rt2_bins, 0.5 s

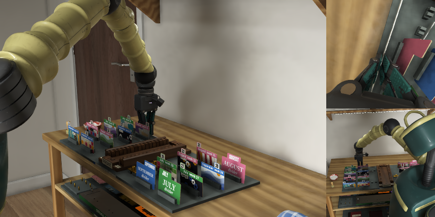R 900 24 30, 0 1 -100, -94 35 0, 8. Camera -486 -1029 541, 80 56 -24, 57 -82 -2

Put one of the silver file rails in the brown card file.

0 128 128 127 128 128 128 255
